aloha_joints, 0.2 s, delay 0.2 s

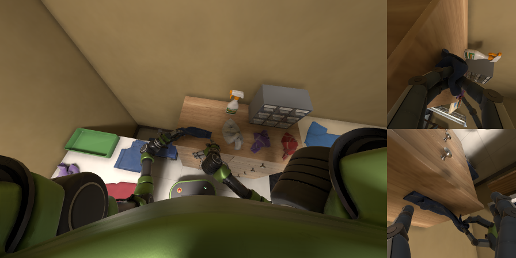R joints -43 -31 127 -47 -75 -68, 354 -88 238, 44 29 -85, -60 80 -3, 126, tips 0 -75 145, 12 74 146, -12 74 147. L joints 8 -8 76 116 -79 62, 477 55 218, 46 -82 -35, 17 -31 94, 0, tips 0 12 145, 12 -4 146, -12 -5 146. Torso joints 728. Base. Camera 95 -5 1015, 46 -4 -89, -8 -100 0
[0.135, -0.148, 1.334, 2.033, -1.374, 1.076, 0.00, 0.000, 0.012, 0.145, 0.012, -0.004, 0.146, -0.012, -0.005, 0.146, -0.754, -0.547, 2.213, -0.821, -1.304, -1.179, 1.00, 0.000, -0.075, 0.145, 0.012, 0.074, 0.146, -0.012, 0.074, 0.147, 0.728, 0.000, 0.000, 0.000]

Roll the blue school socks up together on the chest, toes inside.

[0.129, -0.080, 1.135, 2.178, -1.519, 0.940, 0.00, 0.000, -0.009, 0.135, 0.012, 0.012, 0.138, -0.012, 0.010, 0.138, -0.754, -0.547, 2.213, -0.821, -1.304, -1.178, 1.00, 0.000, -0.075, 0.146, 0.012, 0.074, 0.147, -0.012, 0.073, 0.147, 0.728, 0.000, 0.000, 0.000]
